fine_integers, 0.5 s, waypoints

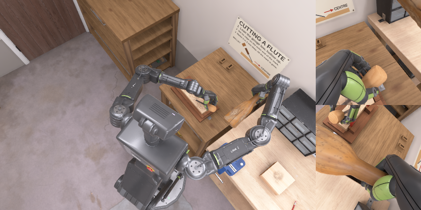R 596 -313 1097, -15 -38 -91, 28 87 -41, 0, tips 14 48 120, 21 45 124, 4 42 123, -12 47 122, -27 47 108. L 472 -103 983, -24 -37 -90, -91 41 7, 32, tips 16 -20 124, 21 -68 125, 4 -66 125, -12 -62 122, -27 -63 109. Base. Camera -173 -203 2278, 33 26 -91, 59 -81 -2
59614,-31267,109695,-4777,-29514,6259,0,1419,4817,11958,2126,4524,12374,419,4188,12279,-1220,4700,12186,-2682,4676,10800,47175,-10295,98253,14959,-22630,2552,3212,1631,-2013,12435,2063,-6801,12502,393,-6648,12541,-1248,-6182,12186,-2709,-6313,10943,0,0,0

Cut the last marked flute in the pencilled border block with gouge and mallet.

59445,-31198,109873,-4679,-29327,6138,0,2793,8182,9702,1715,1349,10144,589,3301,11675,-1220,4701,12188,-2653,4695,10824,47494,-10263,98740,14965,-22640,2554,1737,1831,-5913,11035,2011,-4505,11657,433,-5906,12296,-1211,-5838,12068,-2715,-6309,10945,10,8,6
